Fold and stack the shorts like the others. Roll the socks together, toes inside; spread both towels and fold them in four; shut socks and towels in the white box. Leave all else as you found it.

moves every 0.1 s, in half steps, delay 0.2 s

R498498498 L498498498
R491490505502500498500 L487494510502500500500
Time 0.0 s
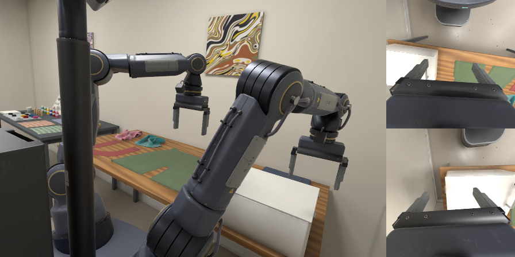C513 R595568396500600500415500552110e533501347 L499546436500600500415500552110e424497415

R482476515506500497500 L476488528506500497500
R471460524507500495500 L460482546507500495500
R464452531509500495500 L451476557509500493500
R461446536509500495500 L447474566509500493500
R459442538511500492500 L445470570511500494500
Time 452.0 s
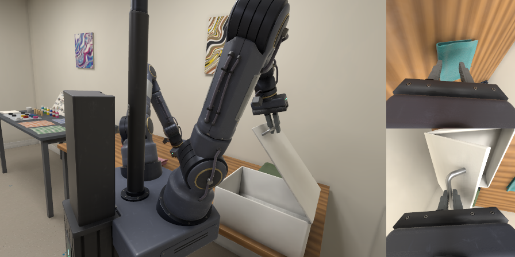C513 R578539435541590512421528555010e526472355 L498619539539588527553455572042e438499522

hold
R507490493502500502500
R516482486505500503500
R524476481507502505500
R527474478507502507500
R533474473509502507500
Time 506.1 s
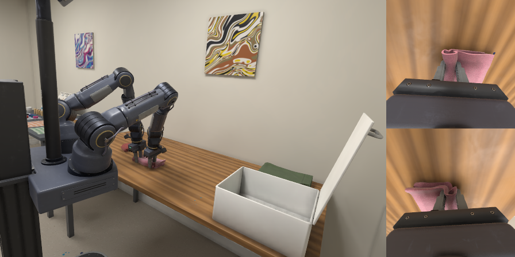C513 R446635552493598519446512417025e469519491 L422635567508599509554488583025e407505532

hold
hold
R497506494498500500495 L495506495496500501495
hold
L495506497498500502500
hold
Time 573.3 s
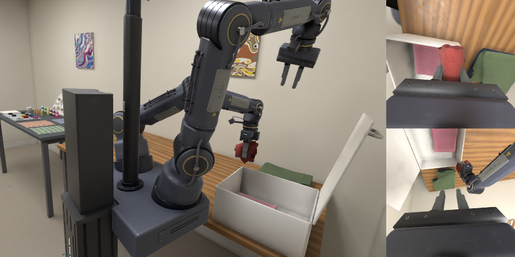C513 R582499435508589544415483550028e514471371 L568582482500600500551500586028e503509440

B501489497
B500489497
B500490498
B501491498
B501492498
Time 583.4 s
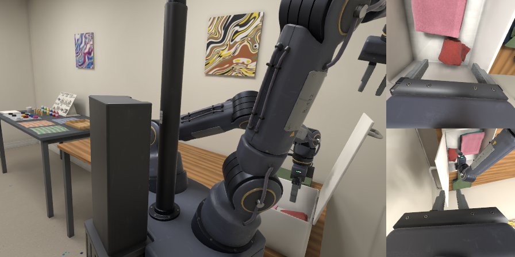C513 R617499393511589544419483556028e543471334 L606598436502600503555496583105e539516399

L479454511498496498497
L471458520500496498500
L459462528500496500500
L447464540500496500500
L436466549500494500496
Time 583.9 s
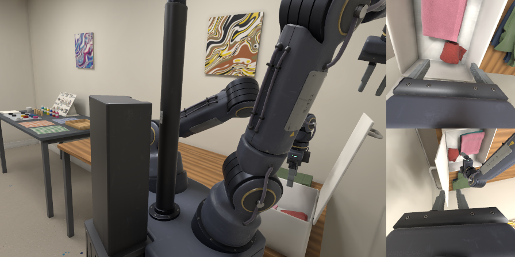C513 R617499393511589544419483556028e543471334 L600586440503600502552497585102e534508399

L427468557
L420472562500496500500
L414478566498494498500
L412482567498494498496
L416490566500494500500
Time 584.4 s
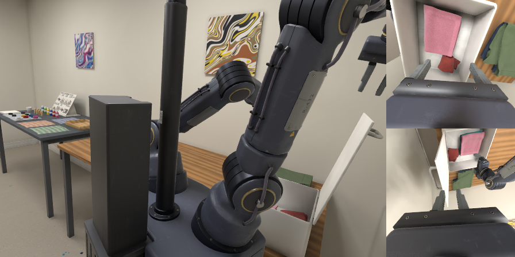C513 R617499393511589544419483556028e543471334 L582578455504600501548497588098e526497402

L422494561e482468529
L422498561500496500500
L422498563500494500496
L420500566500494500500
L422498565500494500500
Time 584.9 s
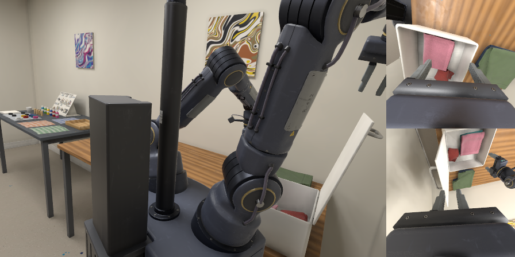C513 R617499393511589544419483556028e543471334 L562577472505600501544497590090e521488410

L421498568500494500500
L419500568500494500496
L419500568500494498500
L418498566500494498500
L418498564500494500500
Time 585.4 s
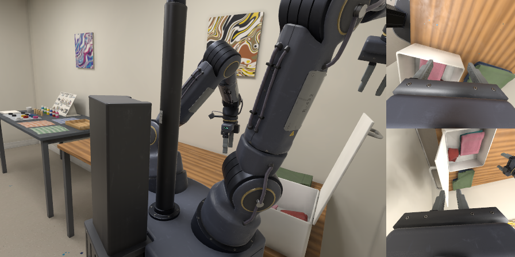C513 R617499393511589544419483556028e543471334 L542577489505600500539498592086e519482423

L418498562500494500496e483484563
L417500560498494500500e479484564
R498498498 L417500558e477486564
R505500495 L417500556500496500500
R515502490 L416498552500494500496
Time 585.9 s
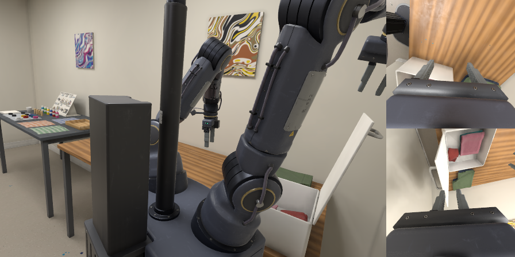C513 R616499393511589544419483556028e543471334 L521577505506600499535499594082e514478439

R522504487500500502500 L418500548500494498500
R526506486 L418502546500494500500
R526510486502500502500 L419504544500494500500e483502555
R526512486502502502500 L419504542500494500496e485506555
R524514487502502502500 L422506537e495512553
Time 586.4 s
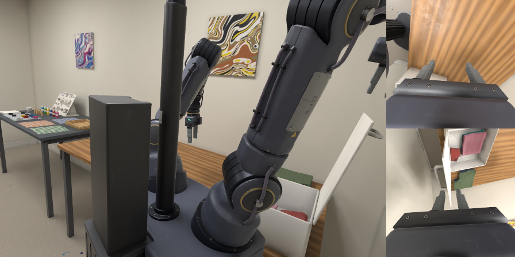C513 R623500390510589544419481556028e548471335 L500578518507600499530499595078e508477454

R525518488 L422506537500496500500e496516555
R521520491502500502500 L424508535500496500500
R515520494 L424508535500494498497
R512522496500500502500 L426508533
R510526499500500502500 L431508530500496500500
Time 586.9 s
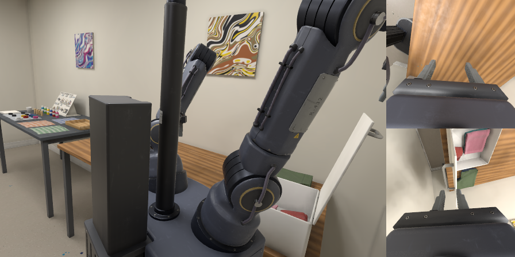C513 R629505388509588546420479556028e552472336 L481580528507600498526500597071e504480469

R510528499 L433510527500496500500
R508530499502502502500 L433510525500496500497
R504524499502502502500 L439508523500496500500
R500520500 L442508520500496500500
R500512500 L444508518
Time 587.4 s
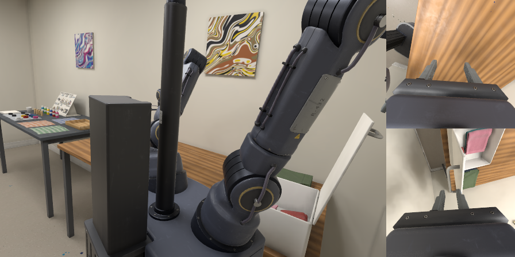C513 R631512388508588547421477557028e554472336 L464582536508600498523500597068e496484481

L446508518500498500500
L452506515500496500500
L455506512500496500497
L473502508
L488500502502500500497
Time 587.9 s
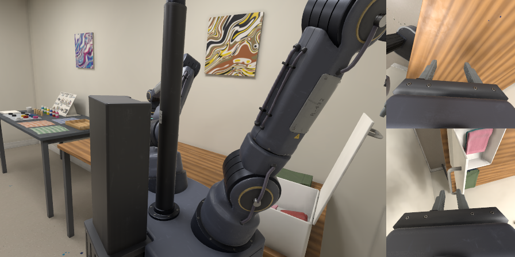C513 R632514388508588547421477557028e554472336 L451585540508600498520501598068e491488490

hold
hold
L500498498
hold
hold
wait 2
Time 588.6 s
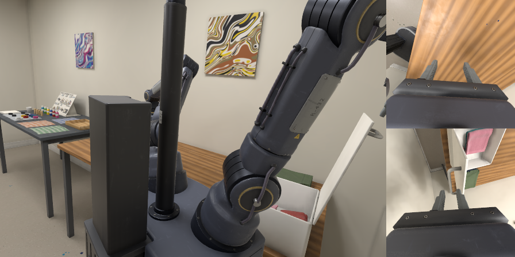C513 R632514388508588547421477557028e554472336 L450585541508600499520500598065e490488490

R499500496 L500500498
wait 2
L500498498
hold
R498500498
R498508502500500502500
R499516508500500502497
R500524512
R500528514502500502500
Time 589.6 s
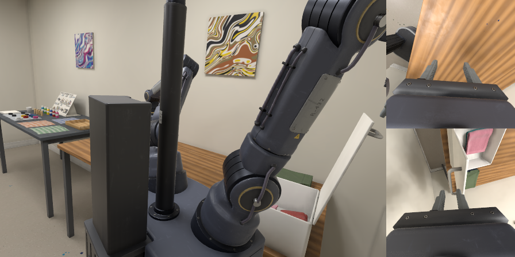C513 R632515388507588547421476557028e554472336 L450585541508600499520500598065e490488490

R500532516
R500532516502500502497
R500532516
R500530516502500502500
R500526514
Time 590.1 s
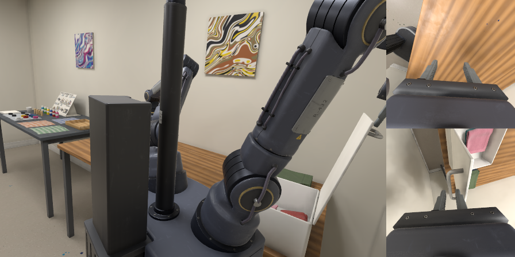C513 R632523393505588548421474556023e556473336 L450585541508600499520500598065e490488490

R499522510500500500496
R497512505500500500500
hold
R498498498
R498498498
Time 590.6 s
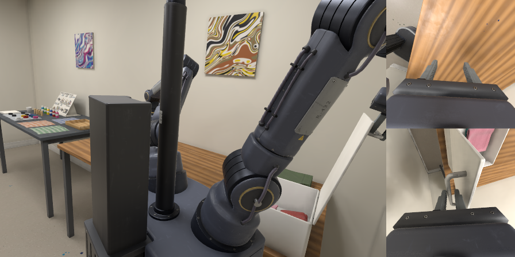C513 R632529396505587548422473556019e558473336 L450585541508600499520500598065e490488490

hold
R498498498500500498497
hold
hold
hold
hold
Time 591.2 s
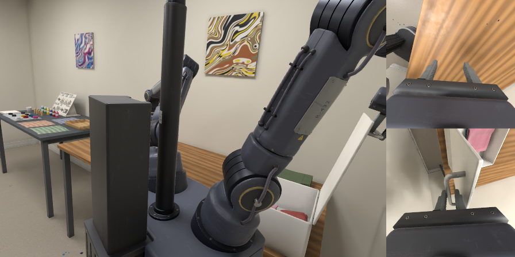C513 R632529396505587548421474556016e557473336 L450585541508600499520500598065e490488490

hold
R491496505498500498500
R481494511497500496500
R476492513497500496500
R476490513497500494500
R474490516495500495500
R470490518495500493500
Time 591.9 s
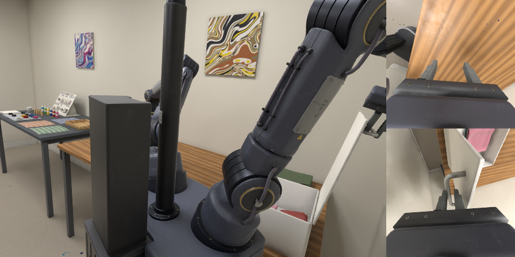C513 R629528399507588547421477557016e554472336 L450585541508600499520500598065e490488490

R468492519495500493500
R468494519495500493500
R466494519495498495500
R465494521495498493500
R463496523493500493500
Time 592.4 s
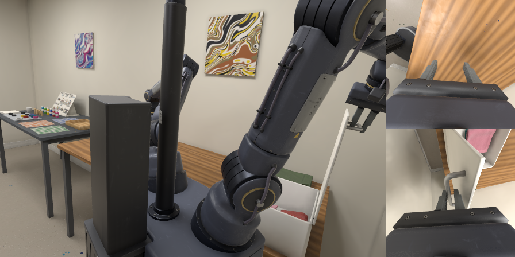C513 R621526404513590542420484557016e549471335 L450585541508600499520500598065e490488490

R461496524493500493500
R461498524493500493500
R461500524493500493500
R459500526493500491500
R457502526491500491500
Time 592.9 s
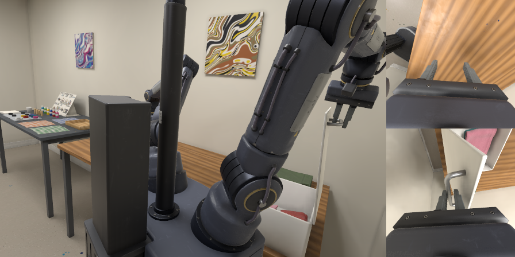C513 R612525411518591537419493558016e546471334 L450585541508600499520500598065e490488490

R455504526491500491500
R457508526491500493500
R457510526493500493500
R457512526493500491500
R455512526491500491500
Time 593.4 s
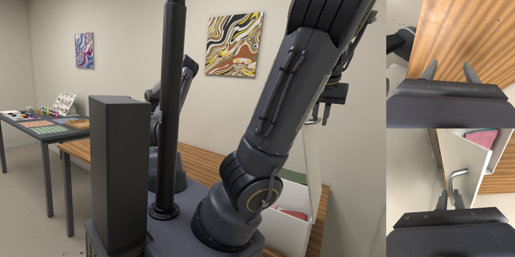C513 R601527418525592529419504558016e547472334 L450585541508600499520500598065e490488490

R455514526491500491500
R455518526491500491500
R455520526491500491500
R457522526491500491500
R459524526491500491500e560510540
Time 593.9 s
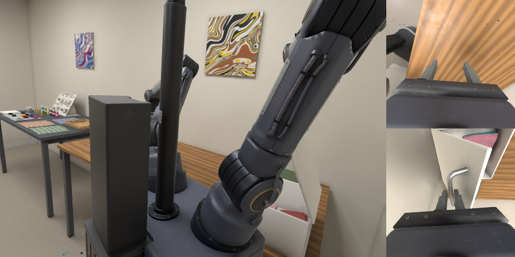C513 R590531426533592521420515558016e557472338 L450585541508600499520500598065e490488490

R459526526491500491500
R459528524491500491500 L499498496
R459530524491500491500
R461532522491500491500
R465532521493502493500
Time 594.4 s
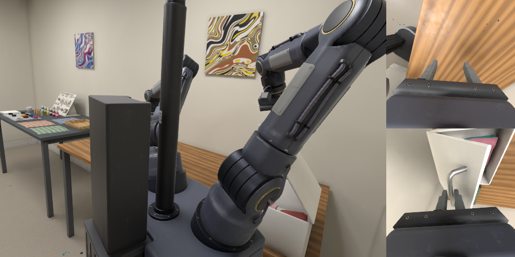C513 R579538434540590513421527556016e571475351 L450585541508600499520500598065e490488490

R465534521493502491500
R466536519491500491500
R466538519491500491500
R470538516491500493500
R472538516493502493500
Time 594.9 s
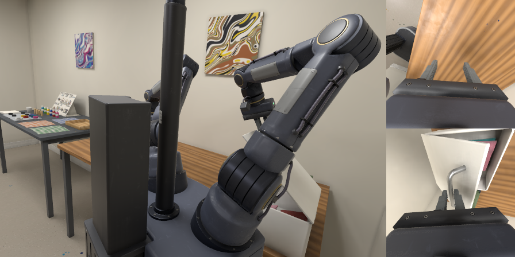C513 R570547440547588505424538554016e575478370 L450585541508600499520500598065e490488490

R474540516493502491500e502520572
R474540514491502491500
R476538513491500493500
R477538511493500493500
R479538509493500493500
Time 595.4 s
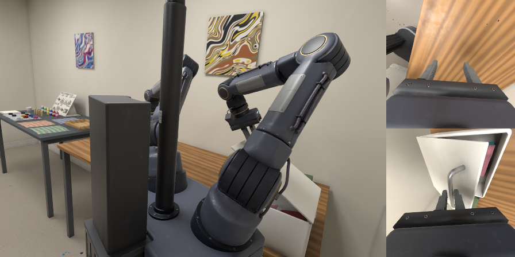C513 R563557445554584498428547551016e575483388 L450585541508600499520500598065e490488490

R481538509493502493500
R483538508493502493500
R485536508495500493500
R487536506495500493500
R488534504495502493500e488528544
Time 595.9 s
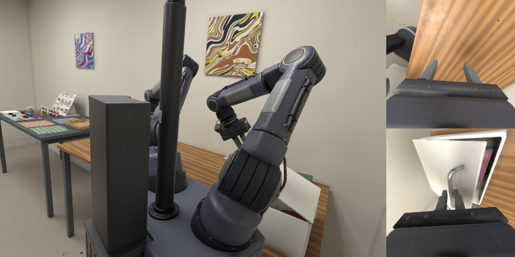C513 R558568449559580492432555548017e571488402 L450585541508600499520500598065e490488490

R488532504493502495500
R490530503493500495500
R490528503495500495500
R492528501495502495500
R494526501497500496500
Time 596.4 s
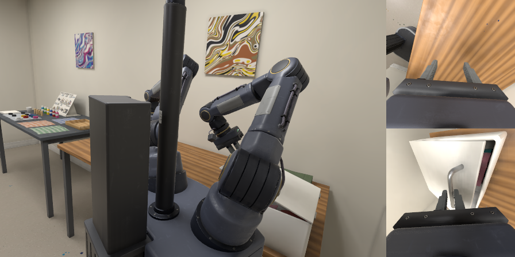C513 R555577451564576487435561545017e567495412 L450585541508600499520500598065e490488490

R496524499497500496500
R498512498
hold
R499498496
hold
